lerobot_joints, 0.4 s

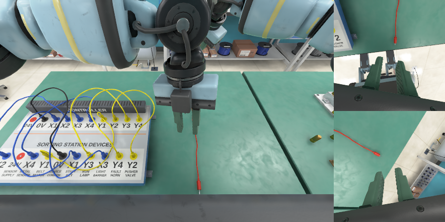R joints 123 20 -97 64 -90 68 -90, 693 -116 1092, 42 15 -89, 61 68 40, 21. L joints 124 11 -87 103 -63 84 75, 336 -48 1089, -23 -13 -96, -27 -94 19, 24. Torso joints 455. Base. Head 0 51. Camera 160 0 1365, 63 0 -78, 0 -100 0
{"right_j1.pos": 123.2, "right_j2.pos": 19.9, "right_j3.pos": -97.5, "right_j4.pos": 64.3, "right_j5.pos": -89.6, "right_j6.pos": 68.3, "right_j7.pos": -89.7, "right_grip.pos": 19, "left_j1.pos": 124.0, "left_j2.pos": 11.1, "left_j3.pos": -87.2, "left_j4.pos": 103.4, "left_j5.pos": -63.0, "left_j6.pos": 83.9, "left_j7.pos": 75.3, "left_grip.pos": 22, "t1.pos": 455.2, "forward.pos": 0.0, "left.pos": 0.0, "turn_left.pos": 0.0, "pan.pos": -0.1, "tilt.pos": 51.1}

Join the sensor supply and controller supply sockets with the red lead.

{"right_j1.pos": 121.2, "right_j2.pos": 19.0, "right_j3.pos": -101.9, "right_j4.pos": 64.7, "right_j5.pos": -98.7, "right_j6.pos": 61.7, "right_j7.pos": -100.2, "right_grip.pos": 19, "left_j1.pos": 119.1, "left_j2.pos": 4.7, "left_j3.pos": -89.9, "left_j4.pos": 96.4, "left_j5.pos": -57.2, "left_j6.pos": 84.4, "left_j7.pos": 80.5, "left_grip.pos": 22, "t1.pos": 455.2, "forward.pos": -0.1, "left.pos": 0.1, "turn_left.pos": 0.0, "pan.pos": 0.0, "tilt.pos": 51.1}
